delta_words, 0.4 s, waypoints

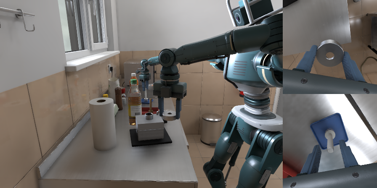R 22 383 1463, 1 100 0, 53 -1 85, 40. L 97 269 644, 1 100 0, 87 -1 -49, 53. Base. Camera 1346, -1 28 96, 100 3 0

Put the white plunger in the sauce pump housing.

R down 20 tipaway 0 L right 0 close 9 B500500500
